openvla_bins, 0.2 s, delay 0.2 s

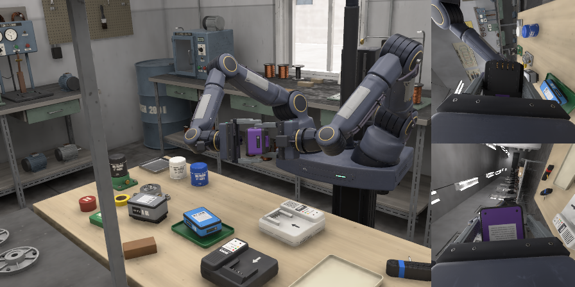R 122 -6 1248, 82 1 -57, 4 100 8, 104. L 134 -11 1292, -81 -1 58, 4 100 8, 75. Base. Camera 676, -6 -94 -33

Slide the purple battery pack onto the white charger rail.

128 128 128 128 128 127 122 128 128 128 128 128 128 150 128 128 128
